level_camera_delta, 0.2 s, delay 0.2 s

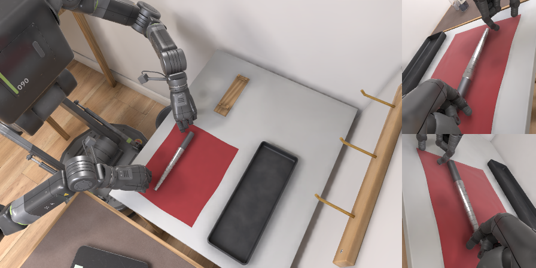R -223 888 286, 3 100 0, 97 -3 24, 22, tips 15 21 124, 15 73 125, 6 43 74, -10 40 66, -21 39 60. L -98 888 495, 1 100 -2, -23 3 97, 22, tips 15 -21 124, 15 -72 125, 6 -43 75, -10 -40 66, -21 -39 60. Base. Camera 908, -3 89 45, 100 3 0

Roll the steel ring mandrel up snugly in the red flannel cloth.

R501503500500500500499t500500500i500500500m500501500r500500500l500500500 L499504499500500500499t500501500i499500500m500500500r500500500l500500500 B500500500
